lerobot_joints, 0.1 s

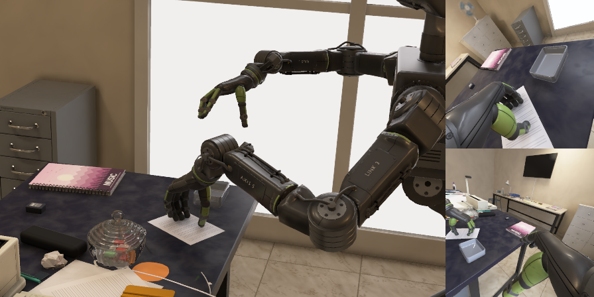R joints 73 57 -73 103 -88 36 -159, 531 -120 138, 0 55 -83, 88 40 27, 96, tips 15 -12 123, 21 106 124, 4 106 125, -13 107 122, -28 104 102. L joints 41 51 -38 100 66 -68 -1, 515 249 15, -3 -2 -100, -84 54 2, 39, tips 15 -20 124, 21 -74 125, 4 -74 125, -12 -75 122, -27 -76 110. Torso joints 289. Camera 130 1742 756, 20 -92 -35, -97 -23 4
{"right_j1.pos": 72.8, "right_j2.pos": 56.5, "right_j3.pos": -73.0, "right_j4.pos": 103.2, "right_j5.pos": -87.5, "right_j6.pos": 35.6, "right_j7.pos": -158.8, "right_grip.pos": 100, "right_thumb_x.pos": 15.0, "right_thumb_y.pos": -12.0, "right_thumb_z.pos": 123.1, "right_index_x.pos": 21.1, "right_index_y.pos": 105.6, "right_index_z.pos": 124.2, "right_middle_x.pos": 4.0, "right_middle_y.pos": 106.3, "right_middle_z.pos": 125.3, "right_ring_x.pos": -12.5, "right_ring_y.pos": 106.7, "right_ring_z.pos": 121.6, "right_little_x.pos": -28.1, "right_little_y.pos": 104.4, "right_little_z.pos": 102.2, "left_j1.pos": 40.9, "left_j2.pos": 51.3, "left_j3.pos": -37.6, "left_j4.pos": 100.3, "left_j5.pos": 65.6, "left_j6.pos": -67.9, "left_j7.pos": -0.5, "left_grip.pos": 41, "left_thumb_x.pos": 15.1, "left_thumb_y.pos": -19.7, "left_thumb_z.pos": 124.1, "left_index_x.pos": 21.0, "left_index_y.pos": -73.7, "left_index_z.pos": 125.1, "left_middle_x.pos": 4.1, "left_middle_y.pos": -74.0, "left_middle_z.pos": 124.9, "left_ring_x.pos": -12.5, "left_ring_y.pos": -74.6, "left_ring_z.pos": 121.7, "left_little_x.pos": -27.2, "left_little_y.pos": -76.2, "left_little_z.pos": 109.5, "t1.pos": 289.4}

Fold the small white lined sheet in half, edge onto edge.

{"right_j1.pos": 72.8, "right_j2.pos": 56.5, "right_j3.pos": -73.0, "right_j4.pos": 103.1, "right_j5.pos": -87.5, "right_j6.pos": 35.6, "right_j7.pos": -158.8, "right_grip.pos": 100, "right_thumb_x.pos": 14.9, "right_thumb_y.pos": -12.0, "right_thumb_z.pos": 123.1, "right_index_x.pos": 21.1, "right_index_y.pos": 105.6, "right_index_z.pos": 124.3, "right_middle_x.pos": 3.9, "right_middle_y.pos": 106.3, "right_middle_z.pos": 125.3, "right_ring_x.pos": -12.6, "right_ring_y.pos": 106.7, "right_ring_z.pos": 121.6, "right_little_x.pos": -28.2, "right_little_y.pos": 104.3, "right_little_z.pos": 102.2, "left_j1.pos": 40.4, "left_j2.pos": 51.2, "left_j3.pos": -37.7, "left_j4.pos": 100.0, "left_j5.pos": 65.3, "left_j6.pos": -67.4, "left_j7.pos": -0.7, "left_grip.pos": 41, "left_thumb_x.pos": 15.3, "left_thumb_y.pos": -19.7, "left_thumb_z.pos": 124.1, "left_index_x.pos": 20.9, "left_index_y.pos": -74.2, "left_index_z.pos": 124.8, "left_middle_x.pos": 4.1, "left_middle_y.pos": -74.8, "left_middle_z.pos": 124.9, "left_ring_x.pos": -12.5, "left_ring_y.pos": -74.0, "left_ring_z.pos": 121.7, "left_little_x.pos": -27.1, "left_little_y.pos": -76.1, "left_little_z.pos": 109.5, "t1.pos": 289.4}
